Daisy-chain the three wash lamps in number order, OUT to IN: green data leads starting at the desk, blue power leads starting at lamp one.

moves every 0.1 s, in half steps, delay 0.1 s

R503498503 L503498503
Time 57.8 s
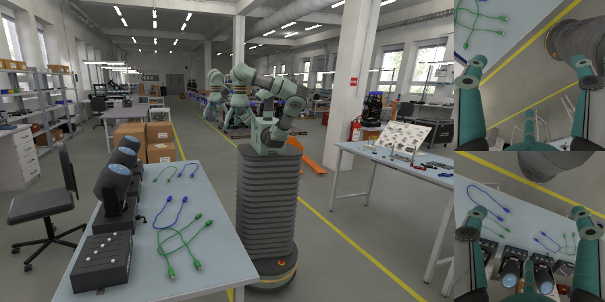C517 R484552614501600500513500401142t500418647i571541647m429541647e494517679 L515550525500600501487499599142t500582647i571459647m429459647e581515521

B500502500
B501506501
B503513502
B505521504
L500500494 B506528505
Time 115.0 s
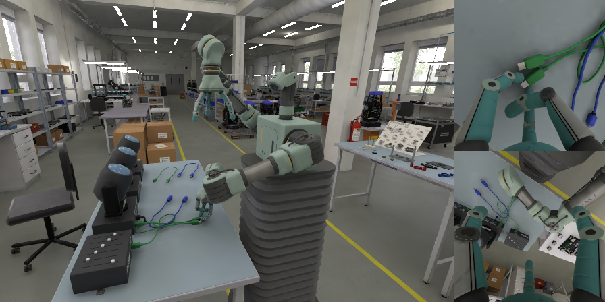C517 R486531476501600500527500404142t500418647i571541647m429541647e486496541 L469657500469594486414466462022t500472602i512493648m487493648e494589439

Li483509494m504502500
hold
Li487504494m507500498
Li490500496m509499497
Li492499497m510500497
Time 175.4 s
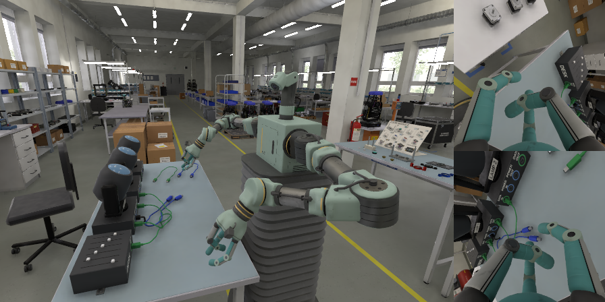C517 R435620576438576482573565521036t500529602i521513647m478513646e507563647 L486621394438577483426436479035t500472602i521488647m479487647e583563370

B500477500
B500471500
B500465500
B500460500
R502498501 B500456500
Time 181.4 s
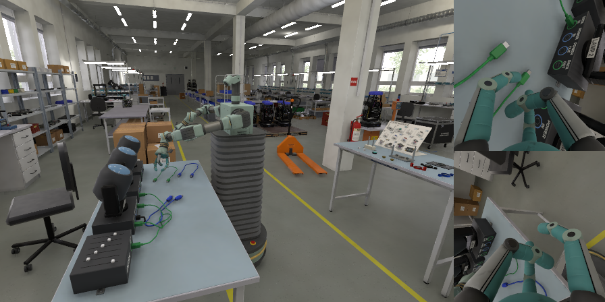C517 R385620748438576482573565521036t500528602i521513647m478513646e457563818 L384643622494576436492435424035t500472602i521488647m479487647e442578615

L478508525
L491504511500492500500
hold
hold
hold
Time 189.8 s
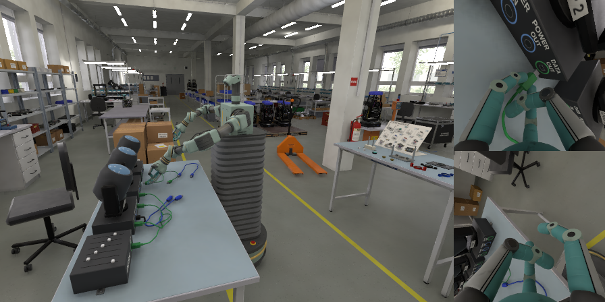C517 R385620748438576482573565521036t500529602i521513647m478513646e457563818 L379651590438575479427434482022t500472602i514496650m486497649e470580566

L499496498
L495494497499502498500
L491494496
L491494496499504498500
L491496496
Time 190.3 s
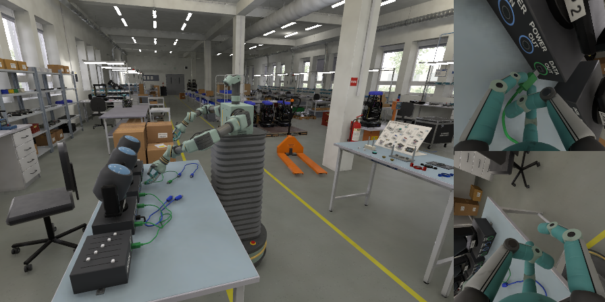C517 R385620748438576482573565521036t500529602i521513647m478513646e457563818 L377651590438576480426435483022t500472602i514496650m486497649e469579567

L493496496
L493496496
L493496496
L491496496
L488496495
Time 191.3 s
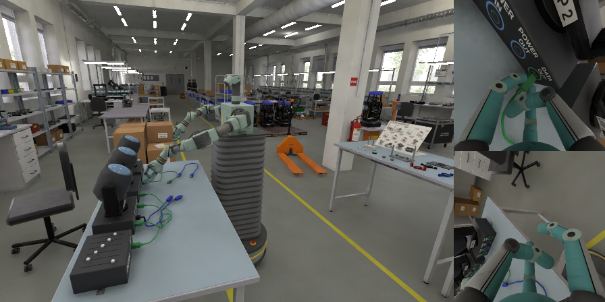C517 R386620748438576482573565521036t500528602i521513647m478513646e457563818 L374650589438576480425435484023t500472602i513494650m485496649e467579569

hold
hold
hold
hold
hold
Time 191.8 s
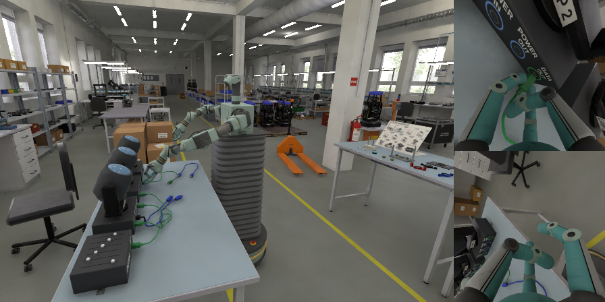C517 R386620748438576482573565521036t500529602i521513647m478513646e457563818 L373650589438576480425436484023t500472602i513494650m485495649e467579569

hold
hold
Li509495500m493496500
Li513492500m489493500
Li512493499m486492500
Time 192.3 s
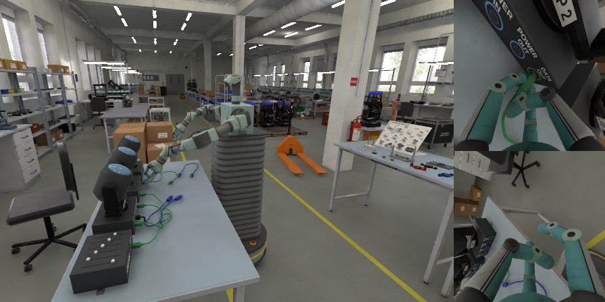C517 R385620748438576482573565521036t500529602i521513647m478513646e457563818 L373650589438576480426435484029t500472602i517491649m481493649e467579569

Li510495500
Li501500499m499498499
Li497501498m505500498
hold
Lm504500498
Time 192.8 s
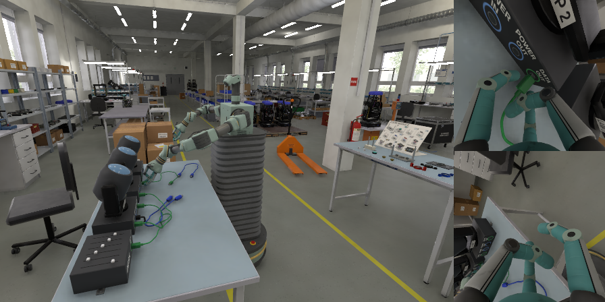C517 R385620748438576482573565521036t500529602i521513647m478513646e457563819 L373650589438576480426435484037t500472602i522487647m477488648e467579569

hold
hold
hold
hold
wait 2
L511500501502498499500
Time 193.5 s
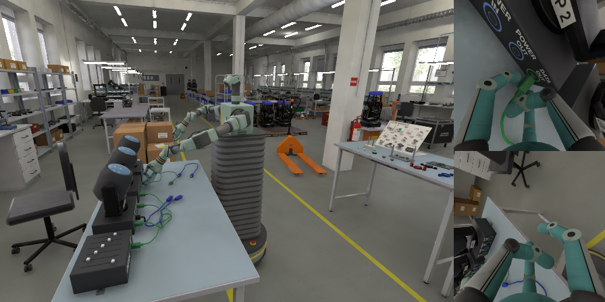C517 R385620748438576482573565521036t500529602i521513647m478513646e457563818 L373650589438576480426435484036t500472602i522487647m479488647e467579569

L518504503506498500500e501500498
L524508506508496500500
L525508508509496502500
L521504507
L513502503
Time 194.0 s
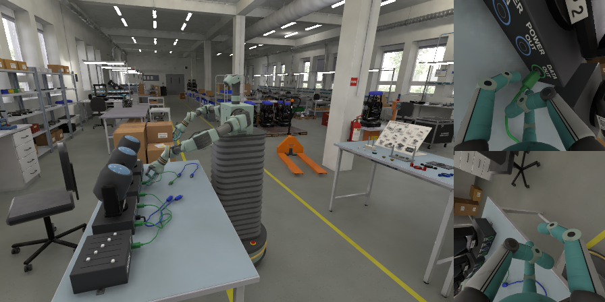C517 R385620748438576482573565521036t500528602i521513647m478513646e457563819 L376652590438577482426436479036t500472602i522487647m479488647e469579567

hold
hold
hold
Li492505500m509505500
Li483509496m516509496
Li483510496m517509496
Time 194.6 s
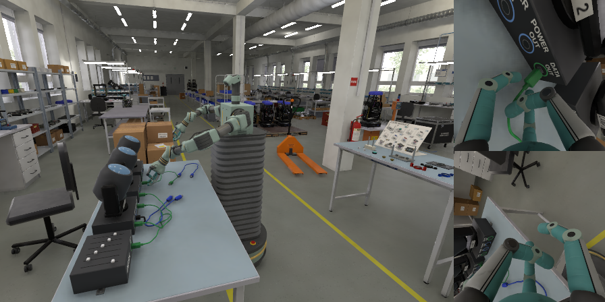C517 R385620748438576482573565521036t500529602i521513647m478513646e457563818 L377652590438577482426436479027t500472602i516491647m484491647e469579567

Li485509494m517510493
Li481510491m519509492
Li481509490
hold
Li482507491
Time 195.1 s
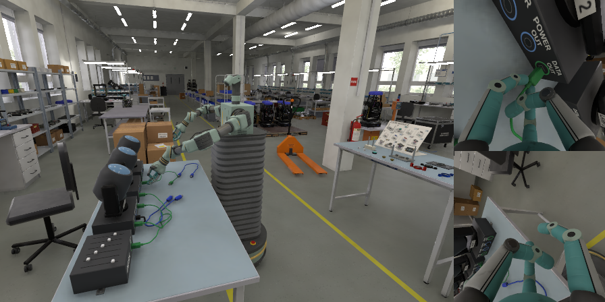C517 R386620748438576482573565521036t500529602i521513647m478513646e457563818 L378653590439577482426436479017t500472602i510496646m489496647e469579567

Li484507491m517506491
hold
hold
hold
L492494494
L489494491
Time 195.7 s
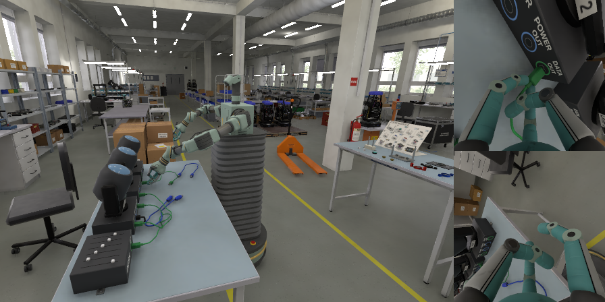C517 R386620748438576482573565521036t500529602i521513647m478513646e457563818 L378653590439577482426436479017t500472602i510496646m489496647e469579567

L485492490
L483490490
L481488491
L481488491
L481486491
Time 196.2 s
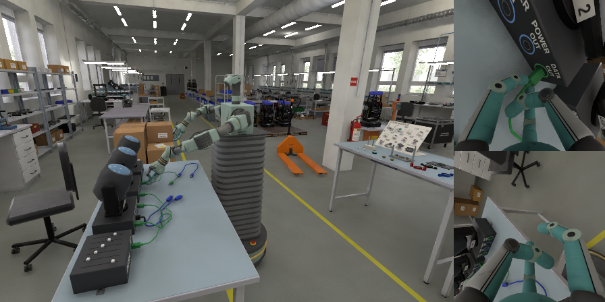C517 R386620748438576482573565521036t500528602i521513647m478513646e457563818 L376652589439577483426437479018t500472602i510494647m490494647e469579567

L479486491
L476486490
L476486490
L476486490
hold
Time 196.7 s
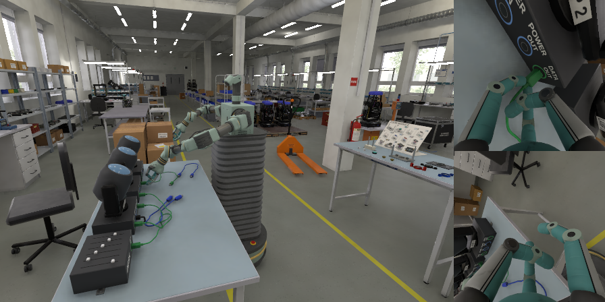C517 R386620748438576482573565521036t500529602i521513647m478513646e457563818 L375652589440578483425437479022t500472602i510490647m490490648e468578568

hold
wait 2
Li500501498m500501498
Li512493499m488493499
Li512495498m488495498
Li514499498m486499498
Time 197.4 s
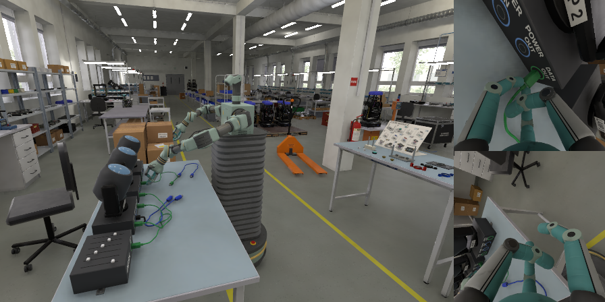C517 R386620748438576482573565521036t500529602i521513647m478513646e457564818 L374651588439577482426437479032t500472602i514484646m486482646e467578569

Li508499500m487501499
Li502502501m497502501
Li498503502m502503502
Lm506503501
Lm504503500
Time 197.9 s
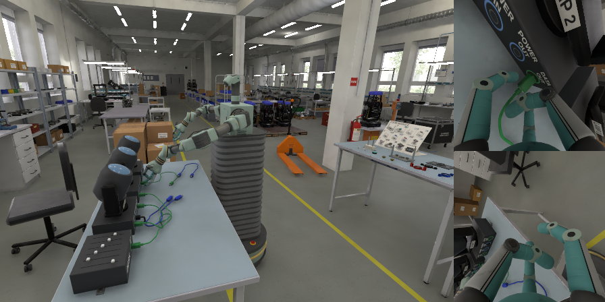C517 R385620748438576482573565521036t500529602i521513647m478513646e457563819 L372651588438577482426436479040t500472602i523486647m475485647e467578568

Li499502500
Lm501501500
hold
hold
hold
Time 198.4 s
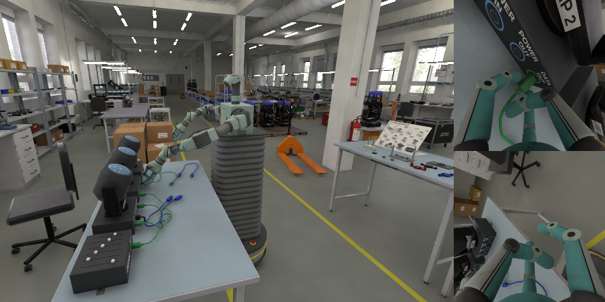C517 R385620748438576482573565521036t500528602i521513647m478513646e457563818 L372651588438577482426436479036t500472602i522488647m479487647e467578569

hold
R507500479500496500500 L515482502
R511504458500490500500 L530464504
R519512418500480500500 L557440505
R527516389500474500500 L584424498
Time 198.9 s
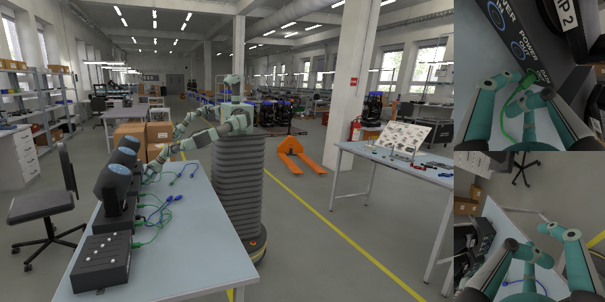C517 R386621744438576480573565523036t500529602i521513647m478513646e454565817 L375648589438576482426436479036t500472602i522488647m479487647e470576566

R532520367500468500500 L607422481
R533520356500466500500 L621430465
R534522354501466502500 L627442450
R534522352500466500500 L632448443
R534524354500466500500 L631452439
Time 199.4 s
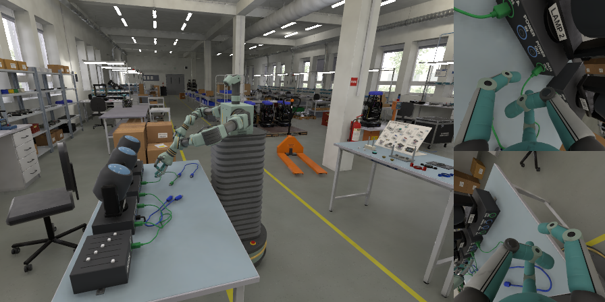C517 R392626714445576466565565540036t500529602i521513647m478513646e437573803 L399633582438576482427435479036t500472602i522488647m479487647e489567551

R532522354500466500500e415534395 L631454439
R533524356500466500500e422532391 L631454439
R533522356500466500500e429532385 L629454440
R533522356500464500500 L623456443
R532522354500464500500 L612460448
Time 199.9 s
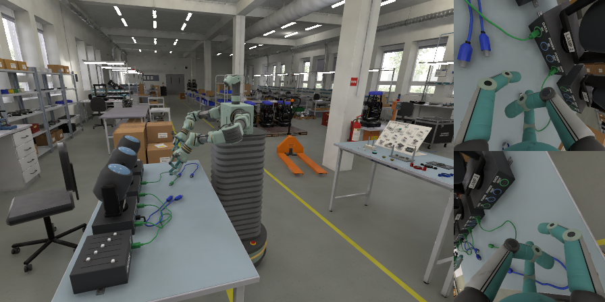C517 R399631684455576454554564554036t500529602i521513647m478513646e422580781 L424624569438576482427435479036t500472602i522488647m479487647e518562542

R533522356500464500500 L588468459
R531522357500466500500 L561476473
R531522357500466500500 L534486487
R531524357500466500500 L515492496
R531524357498466501500 L504494501500500500500
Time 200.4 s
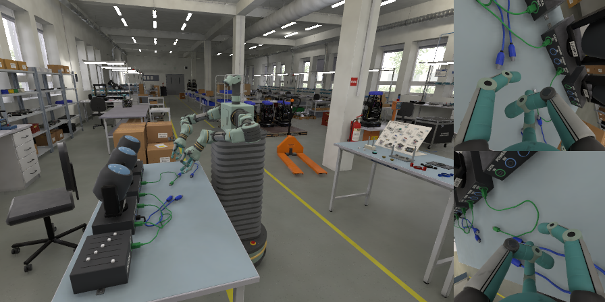C517 R404636658466577446541564565036t500528602i521513647m478513646e413584756 L436620563438576482427436479036t500472602i522488647m479487647e534561542

R531522357498466501500 L502496501
R531522357498466501500
R532522359501466502500e504510370
R531520365500466500500e509508375
R528518376498470501500
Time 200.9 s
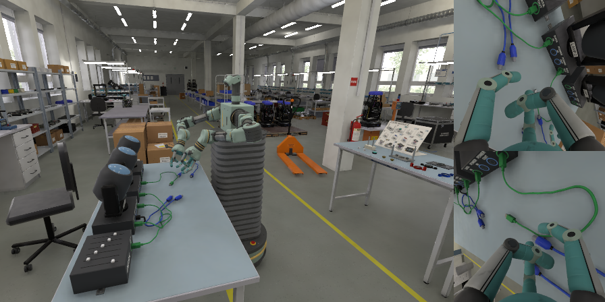C517 R410641628480577439524564573036t500529602i521513647m478513646e412587730 L437620563438576482427436479036t500472602i522488647m479487647e535561542

R522514405498476501500
R515508434498484501500
R509502466
hold
hold
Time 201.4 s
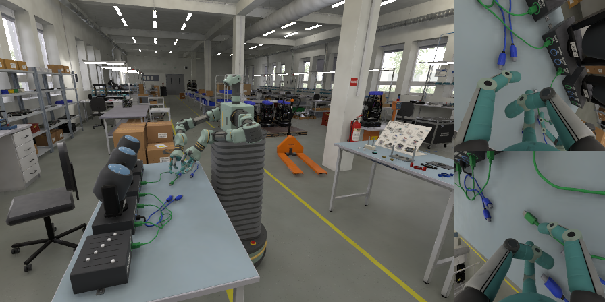C517 R414644611489577437514564575036t500529602i521513647m478513646e414587718 L437620563438576482426436479036t500472602i522488647m479487647e534561542

L501496504
hold
hold
hold
hold
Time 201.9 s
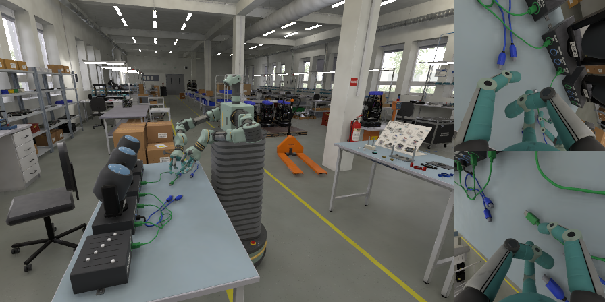C517 R414644611489576437514564575036t500529602i521513647m478513646e414587718 L437620563438576482426436479036t500472602i522488647m479487647e534561542

R502496501 L502496506
hold
hold
hold
hold
hold
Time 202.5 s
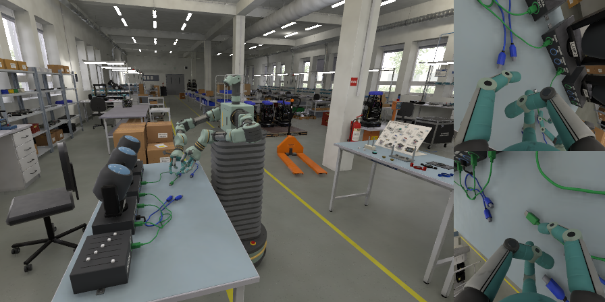C517 R414644611489576437514564575036t500528602i521513647m478513646e414587717 L437620564438576482427436479036t500472602i522488647m479487647e534561542

R498508494500498500500
R496518485
R492536471
R491546461501498502500
R491550461
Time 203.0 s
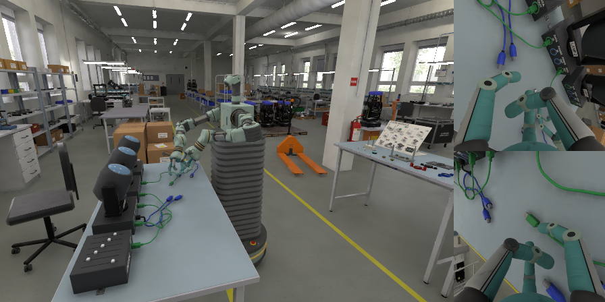C517 R413649607489577437513564576036t500529602i521513647m478513646e416589713 L437620564438576482426436479036t500472602i522488647m479487647e534561542

R494546464
R495536474
R498524484
hold
R501504498
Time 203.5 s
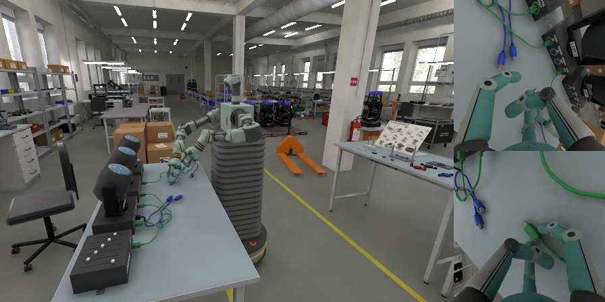C517 R412656601489577437512564576036t500529602i521513647m478513646e420593707 L437620563438577482426436479036t500472602i522488647m479487647e534561542

hold
R502498501
hold
hold
Ri487492499m513492499
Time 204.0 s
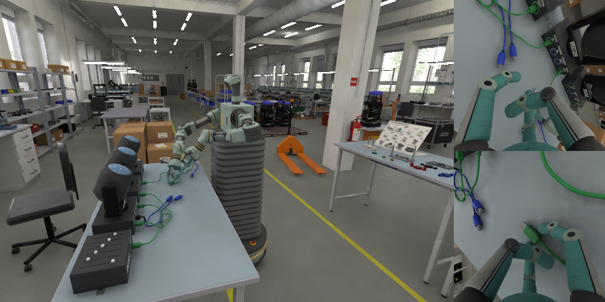C517 R412657601489577437512564576036t500529602i521513647m478513646e420593706 L437620564438576482426436479036t500472602i522488647m479487647e534561542

hold
Ri486491498m514492498
Ri484491496m515492496
Ri482493494m517493495
Ri480495493m520495494
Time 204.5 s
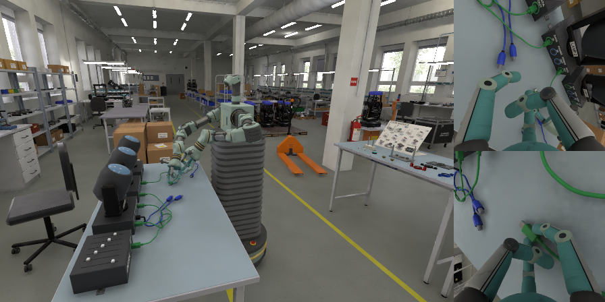C517 R412657601489577437512564576023t500529602i514504648m485504648e420593706 L437620564438576482426436479036t500472602i522488647m479487647e534561542

Rm521498493
Ri482498493
Ri481498492
hold
hold
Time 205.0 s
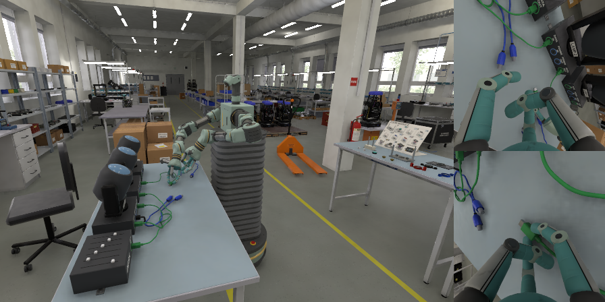C517 R411657601489577437512564576023t500529602i514503650m486504650e420593706 L437620564438576482426436479036t500472602i522488647m479487647e534561542

hold
hold
hold
R503478503499500498500
R499458504499502498500
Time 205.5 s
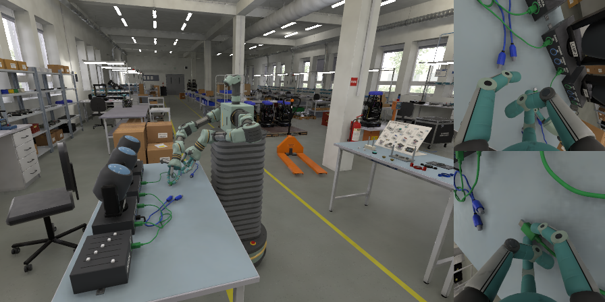C517 R412657601489577437512564576023t500529602i514503650m486504650e420593706 L437620564438576482426436479036t500472602i522488647m479487647e534561542

R489434511499514498500
R475422521499528498500
R461432533498544499500
R449452541498556499500
R446476544496562499500
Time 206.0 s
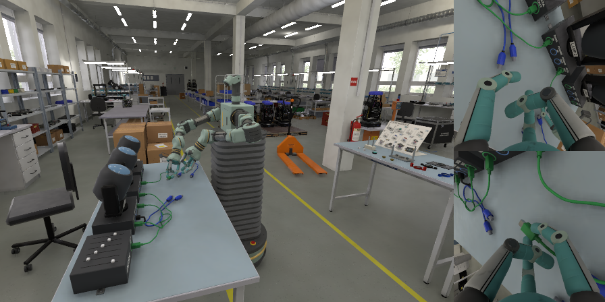C517 R407645604480577439525564572022t500528602i514503650m486504650e416587710 L437620564438576482427436479036t500472602i522488647m479487647e534561542

R442488545496566499500
R442496545496566499500
R439500544498568501500
R439504544498568501500
R441510543498568501500
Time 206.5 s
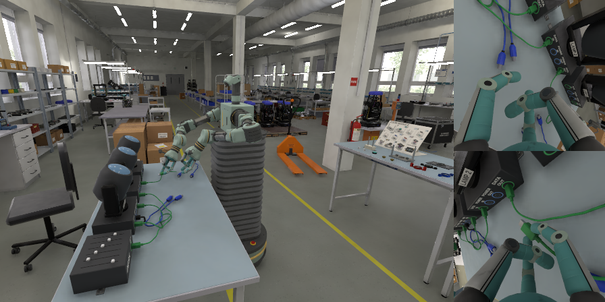C517 R393644614453576454557565550023t500529602i514503650m486504650e417590711 L437620564438576482426436479036t500472602i522488647m479487647e534561542

R437514544496566501500
R433518541496566501500
R426524531496556501500
R420528520498546501500
R429524507498528501500
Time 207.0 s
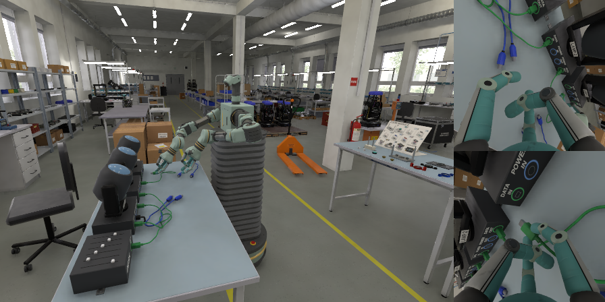C517 R380648621439575474571566524022t500529602i514503650m486504650e421594705 L437620564438576482426436479036t500472602i522488647m479487647e534561542

R448518500
R472510497498506501500
hold
R499498502
hold
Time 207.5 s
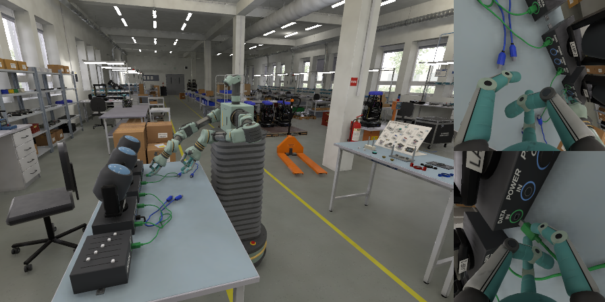C517 R371651621437575480573566516022t500528602i514503650m486504650e423594701 L437620564438576482426436479036t500472602i522488647m479487647e534561542

hold
hold
R499496502500498500500
R492496502
R488494503502498499500
R488494503
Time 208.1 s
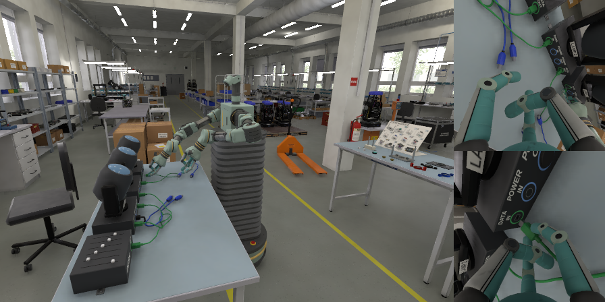C517 R370651621437575479573566517023t500529602i514503650m486504650e423594701 L437620564438576482426436479036t500472602i522488647m479487647e534561542

R490494501
R490496501
R492496500
R490496501
R492496500
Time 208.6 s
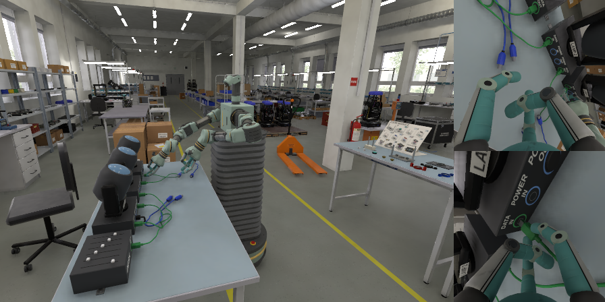C517 R367651620437575480573566517023t500529602i514503650m486504650e423593699 L437620563438576482426436479036t500472602i522488647m479487647e534561542

R492496500
R490494503
R488494503
R486496502
R486496502500500500500
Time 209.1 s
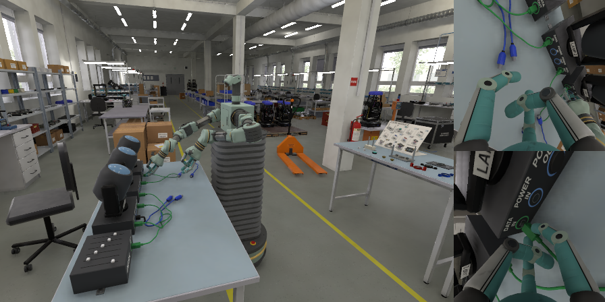C517 R366651620437575480573566517023t500528602i514505650m486506650e423592698 L437620564438576482427435479036t500472602i522488647m479487647e534561542

R486498502
hold
R493498504
hold
hold
hold
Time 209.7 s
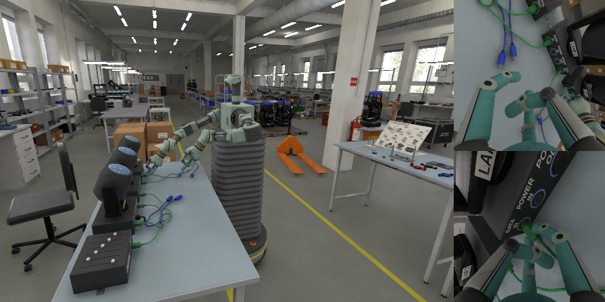C517 R365650620438576479574565517023t500529602i515506650m486507650e423592698 L437620564438576482427436479036t500472602i522488647m479487647e534561542

Ri508505500m492505500
Ri513507500m487507500
Ri514507500m486507500
Ri509505501m489505501
Ri499501499m499501499
Ri495500498m504499498
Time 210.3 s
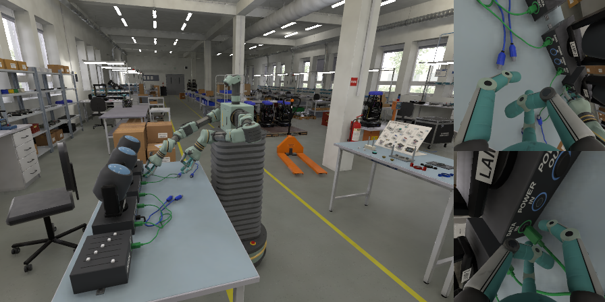C517 R364651620437575480573566517043t500529602i527513650m473514651e423592698 L436620563438577482426436479036t500472602i522488647m479487647e534561542

Ri495499497m506498497
Rm504499497
hold
hold
hold
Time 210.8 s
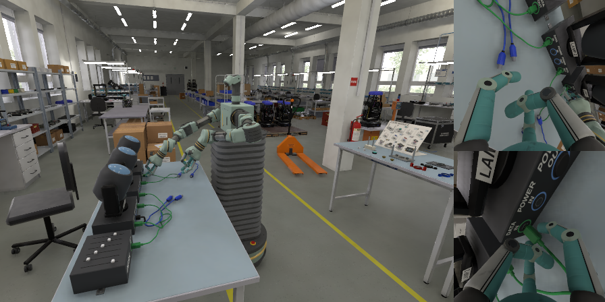C517 R364651620437575480573566517035t500529602i522512647m479512647e423592698 L436620563438576482426436479036t500472602i522488647m479487647e534561542

hold
hold
hold
hold
hold
R502496506
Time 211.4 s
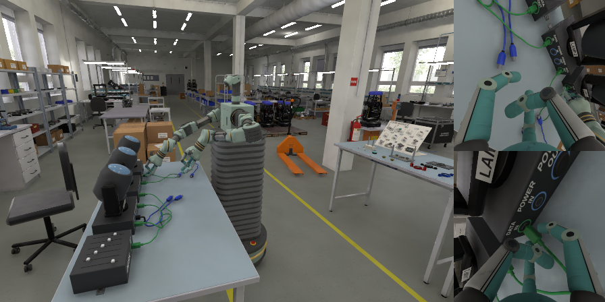C517 R364651620437575480573566517036t500528602i522512647m479512647e423592698 L437620564438576482426436479036t500472602i522488647m479487647e534561542

hold
hold
hold
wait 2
R509500504502498499500
R518504503504498499500
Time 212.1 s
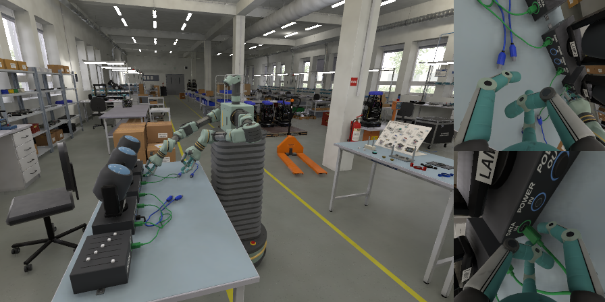C517 R364651620437575480573566517035t500528602i522512647m479512647e423592698 L437620564438576482426436479036t500472602i522488647m479487647e534561542

R524506504506498498500
R526506503506498500500
R519504503
hold
R505498505502500499500
